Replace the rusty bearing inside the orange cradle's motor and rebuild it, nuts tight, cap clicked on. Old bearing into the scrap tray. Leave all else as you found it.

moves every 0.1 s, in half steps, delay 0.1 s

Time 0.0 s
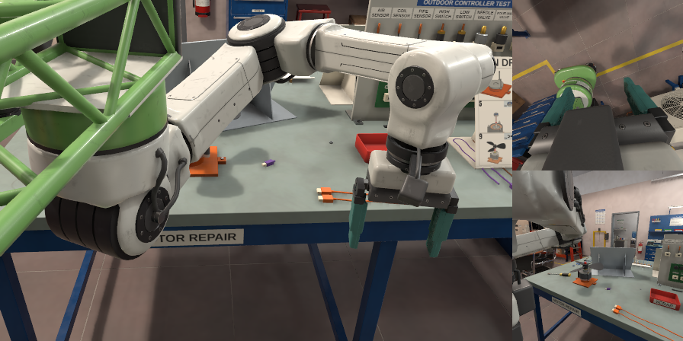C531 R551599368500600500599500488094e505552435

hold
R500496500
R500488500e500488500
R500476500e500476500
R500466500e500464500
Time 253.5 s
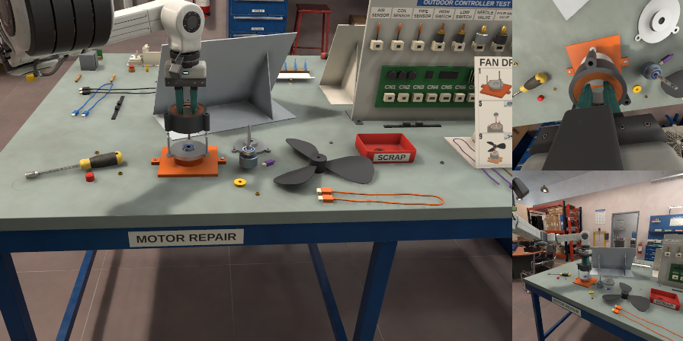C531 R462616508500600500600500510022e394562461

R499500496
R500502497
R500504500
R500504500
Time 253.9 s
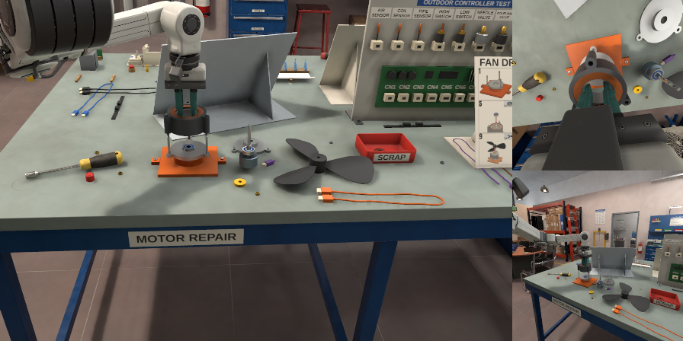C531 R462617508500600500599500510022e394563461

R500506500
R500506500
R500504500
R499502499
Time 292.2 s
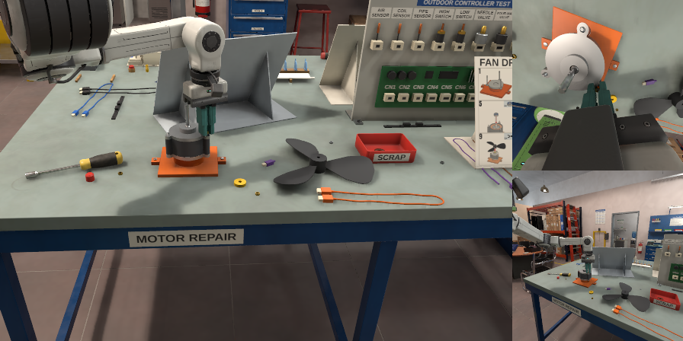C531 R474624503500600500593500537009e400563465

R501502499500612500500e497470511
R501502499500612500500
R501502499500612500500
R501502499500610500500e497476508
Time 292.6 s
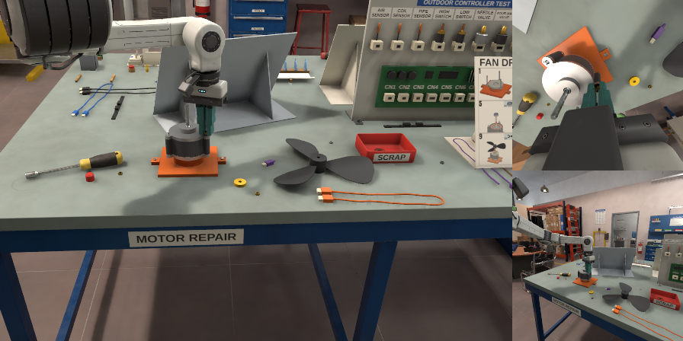C531 R474624503500600500591500458009e400558467

R501502499501610499500
R500502500501612499500e500476508
R500502500500612500500
R500502500501610501500
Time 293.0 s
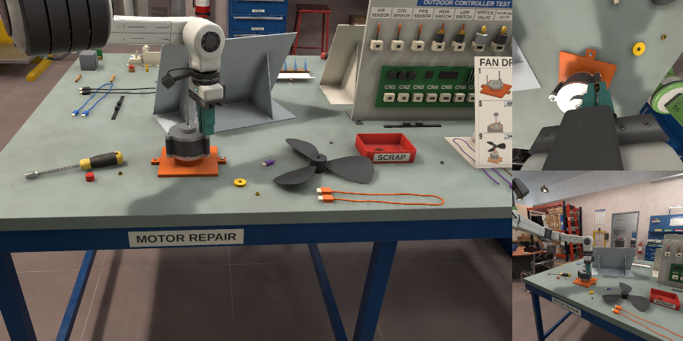C531 R474624503500600500532500405009e400553469

R500502500501610501500e501478507
R500502500501612499500
R500502500501612499500
R500502500500610500500e503482506
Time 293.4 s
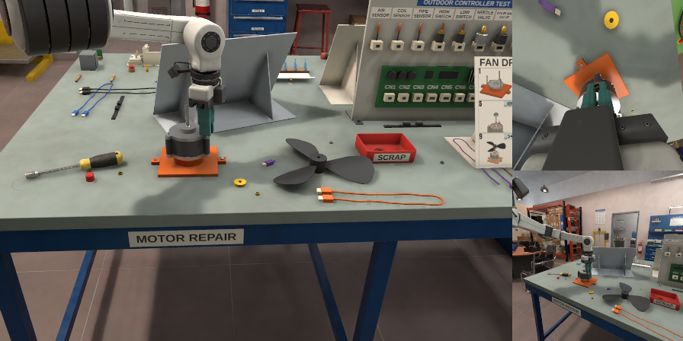C531 R474624503500600500454500411009e400549470

R500502500501610501500
R500502500501612499500
R500500500501612499500e501484504
R500500500500610500500
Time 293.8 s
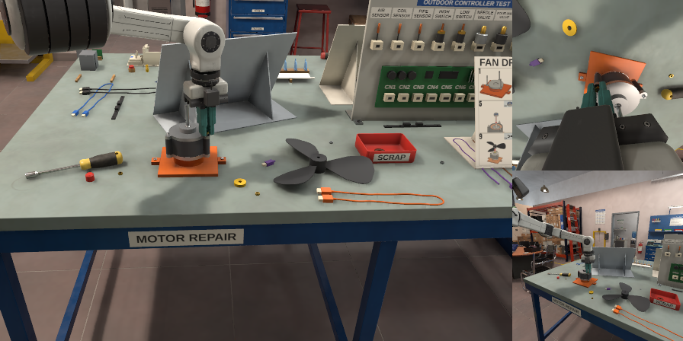C531 R474624503500600500407500462009e400546471

R500500500501610501500
R500500500501604499510e500486503
R500500500501566499500
R500500500500526500500
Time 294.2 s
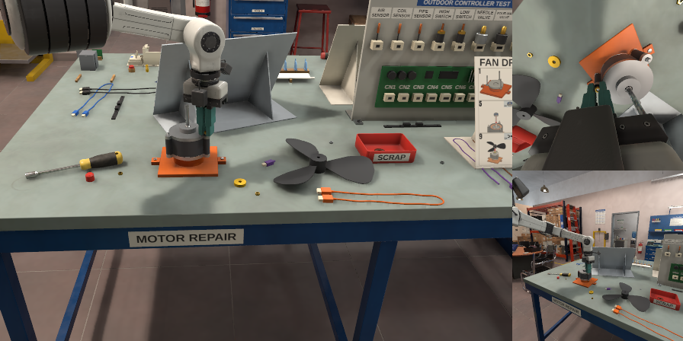C531 R474624503500600500411500545009e401543472

hold
hold
hold
R500500500500492500500
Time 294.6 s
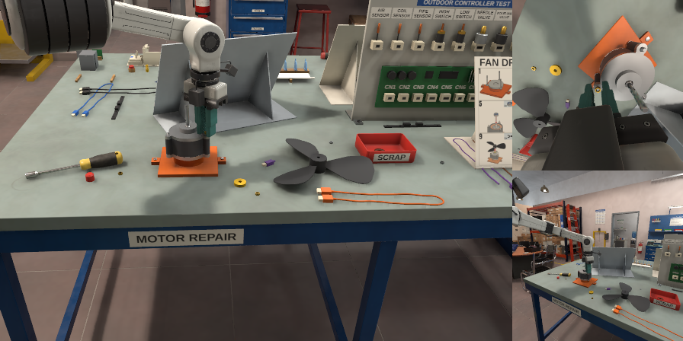C531 R474624503500600500413500550019e401543472

R500500500500454500500
R500500500500414500500e497508497
R500498500500394500500
R501498499500390500500
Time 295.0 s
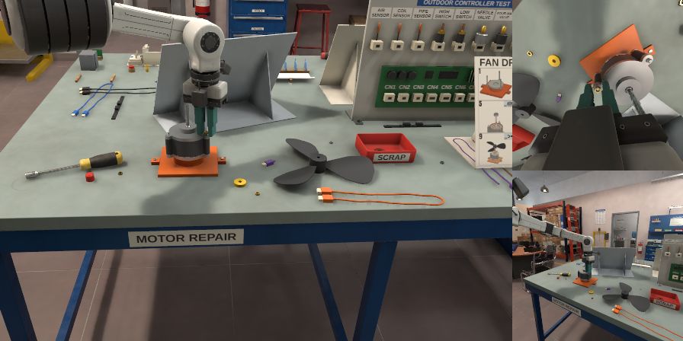C531 R474624503500600500402500520019e401544471

R501500499500390500500e500514497
R500500500499390501500
R500500500499390501500
R500500500500390500500e499514496
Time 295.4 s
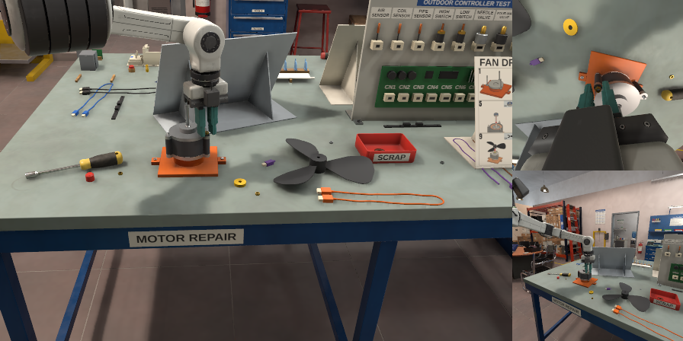C531 R474624503500600500424500435019e400548470

R500498500500390500500
R500498500500390500500
R500500500500390500500e500518494
R499500499499390501500
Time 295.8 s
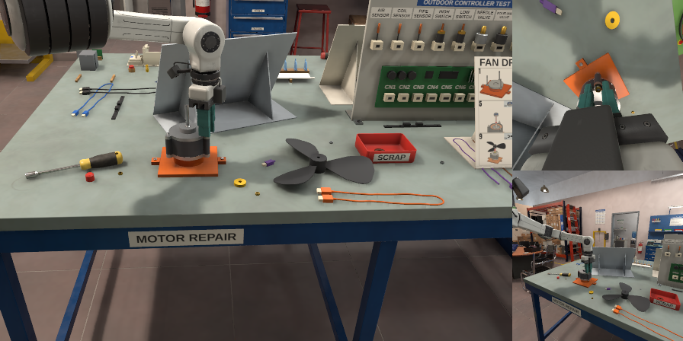C531 R474624503500600500494500400019e400552469

R500500500499390501500
R501500499500390500500e500520494
R500500500500390500500
R500498500500390500500
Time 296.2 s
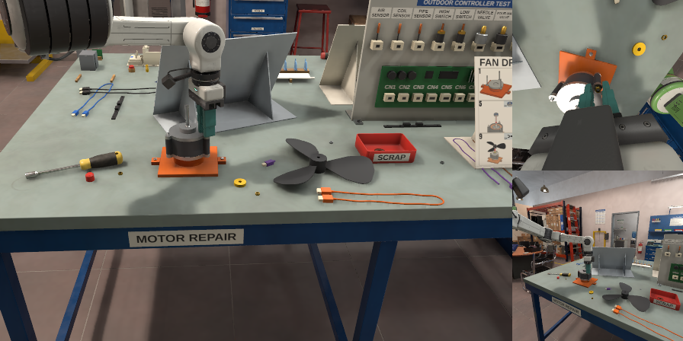C531 R474624503500600500560500420019e400555468

R500500500500390500500e503524492
R501500499500390500500
R500500500500390500500e503522492
R499500499500390500500
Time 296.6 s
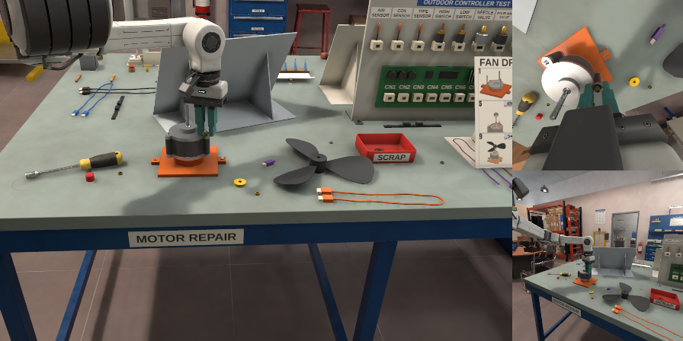C531 R474624503500600500599500488019e400560466

R499498499500390500500e504526490
R501500499499390499500
R500500500499390499500e507528490
R500500500500390500500
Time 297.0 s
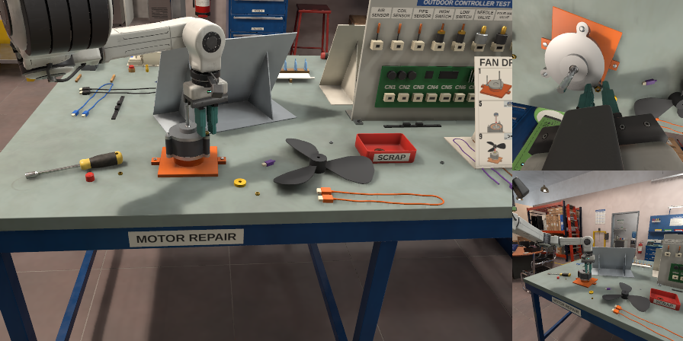C531 R474624503501600500571500571019e401568463

R500498500499390501500
R501498499500398500500e510530487
R500500500500434500500
hold
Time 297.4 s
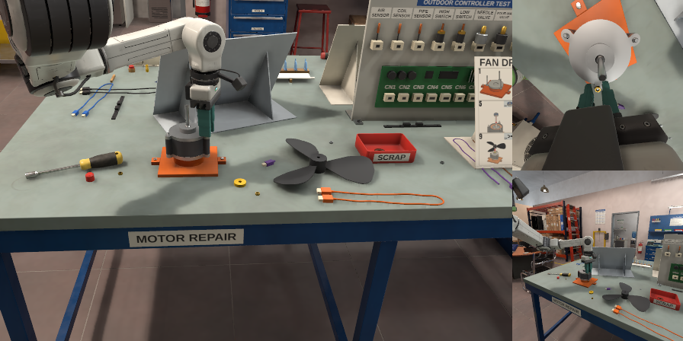C531 R474624503500600500504500600019e403573461

R500500500500496500500
hold
R500500500500500500481
R500498500
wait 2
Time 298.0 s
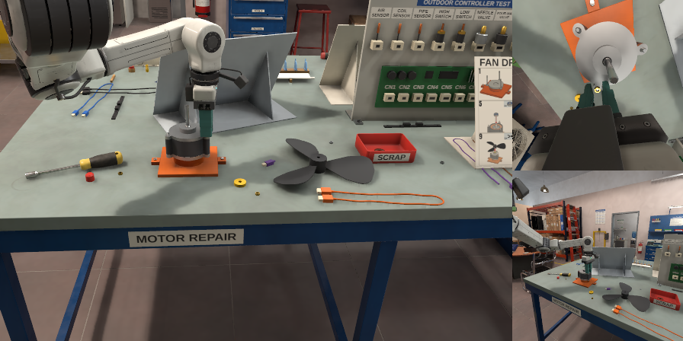C531 R474624503500600500499500600019e403574461

R500500500500508500500
R500500500500546500500
R500500500500584500500e493470513
R500500500501604501500
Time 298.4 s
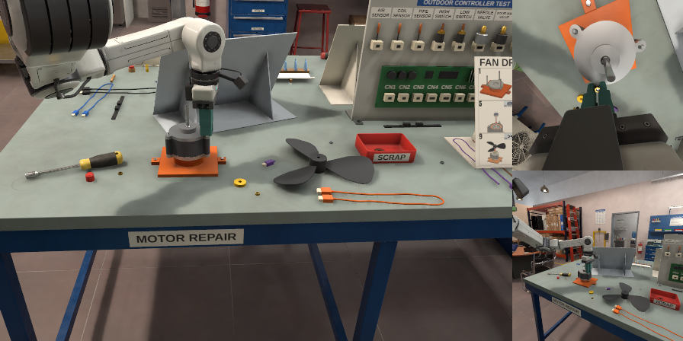C531 R474624503500600500521500598009e402571462

R500500500503608500500
R500500500500610500500e491468514
R500500500500610500500
R500500500500610500500
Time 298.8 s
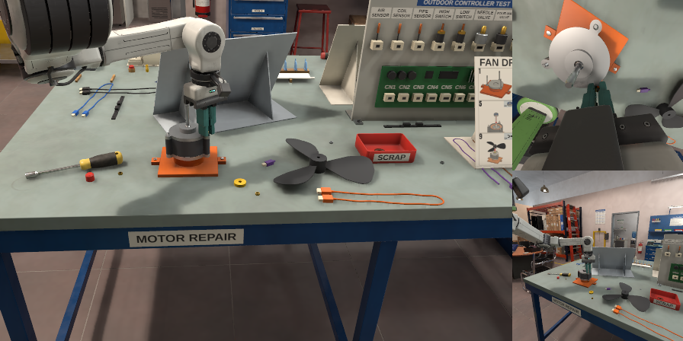C531 R474624503500600500584500554009e401564465

R501500501500608500500e497470511
R501500501500608500500
R501500501501610499500
R501500501501610499500e494472508
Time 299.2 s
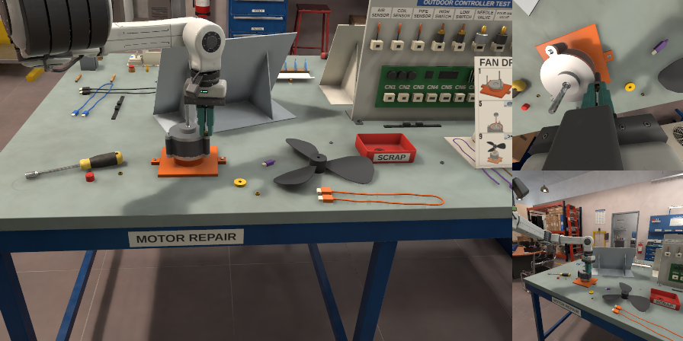C531 R474624503500600499597500478009e400559467

R501500501501608499500
R501500501503608500500
R501500501501610499500e500476508
R501500501501610499500
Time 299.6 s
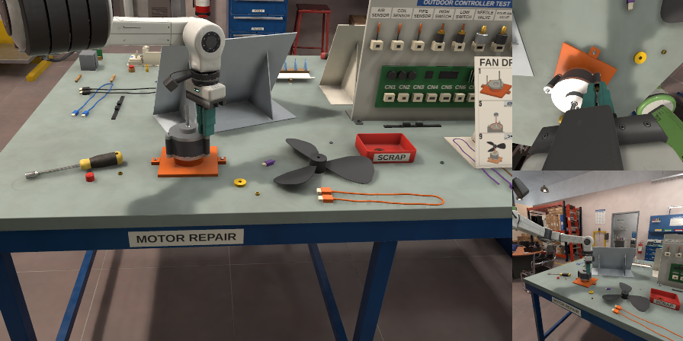C531 R474624503500600500561500420009e400555468

R503500500501610499500
R503500500501610499500e504480507
R503500500501610499500
R501500499501608499500
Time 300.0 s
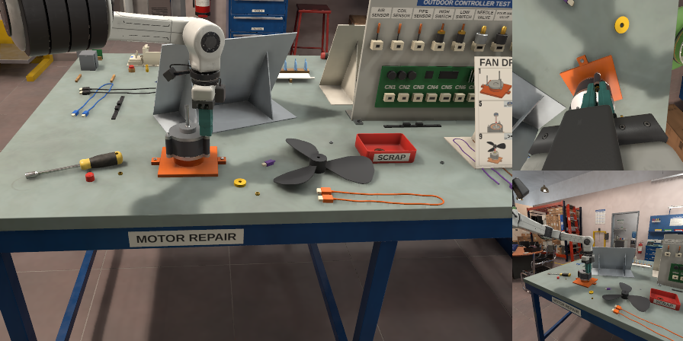C531 R474624503500600500475500403009e400549470

R501500499501608499500e503484506
R501500499500610500500
R501500499500610500500
R501500499501610499500e501484504
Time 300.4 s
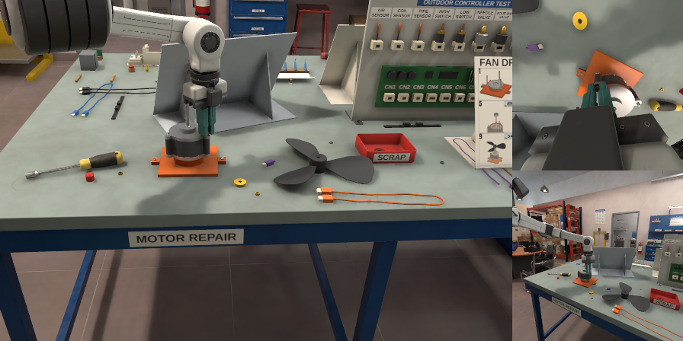C531 R474624503500600500413500451009e400546471

R501500499501610499500
R501500499500608500500
R501500499500602500510e504488504
R501500499500566500500
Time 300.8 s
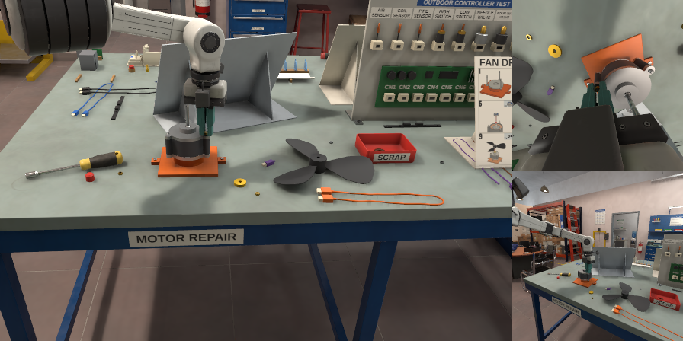C531 R474624503500600500404500527009e401543472

hold
hold
hold
hold
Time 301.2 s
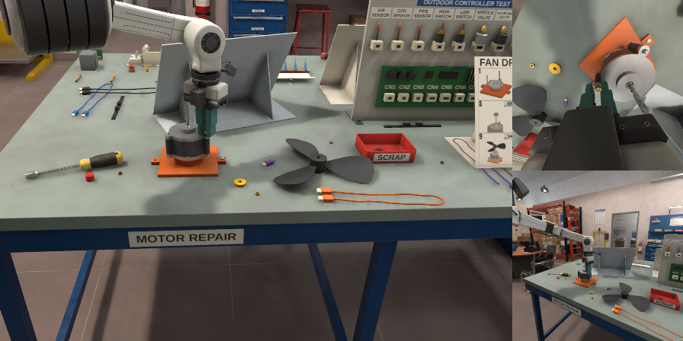C531 R474625502500600500411500546019e401543472

R499500501500492500500
R499500501500456500500
R500498500500414500500e497508497
R500498500500394500500
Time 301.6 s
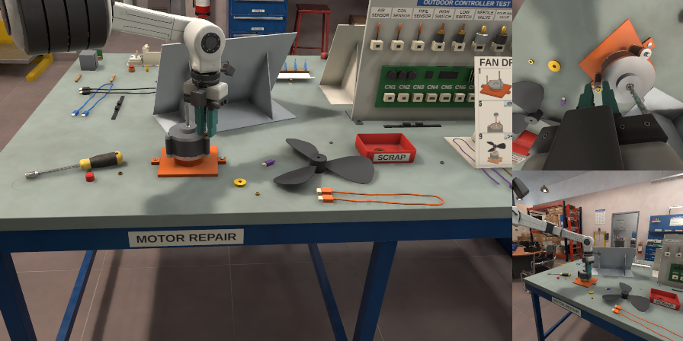C531 R474625503500600500403500525019e401544471

R500500500500390500500
R500500500500390500500e499516496
R500498500500390500500
R499500499500390500500e500512497
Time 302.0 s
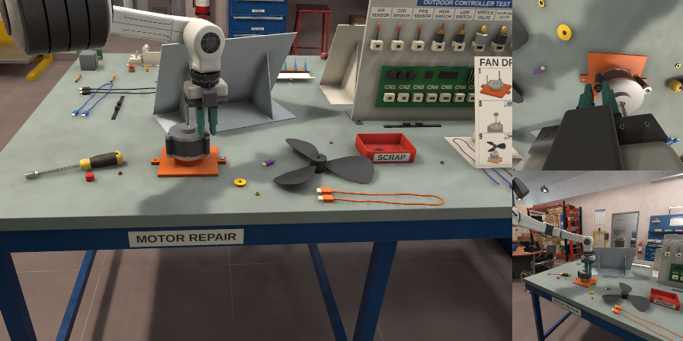C531 R474624503500600500415500448019e400547470

R500500497500390500500
R500498500499390501500e499514496
R500500500499390501500
R500500500500390500500e502516496
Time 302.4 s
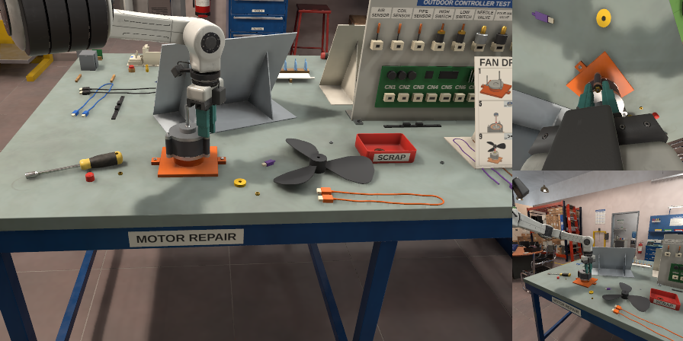C531 R474624503500600500478500402019e400551469

R500500500500390500500
R500500500500390500500
R501500499500390500500e500520494
R501498499500390500500
